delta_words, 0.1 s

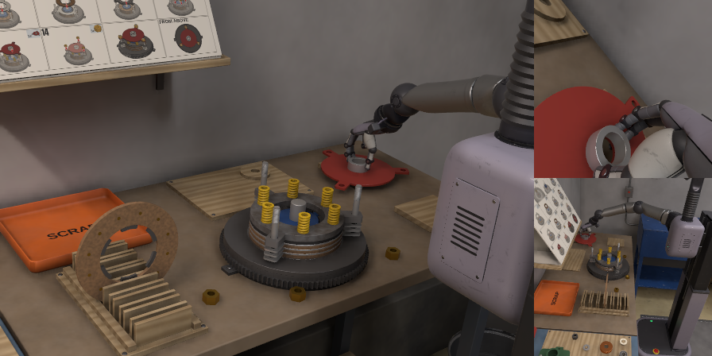R 262 637 1534, -1 100 -1, -59 0 81, 39, tips 13 13 104, 21 65 105, 6 64 105, -9 36 47. Base. Camera 676, 3 41 91, 100 -8 0

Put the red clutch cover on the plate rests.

R right 1 down 3 tipaway 0 close 15t504539485i497477494m499480492r500500500 B500500500
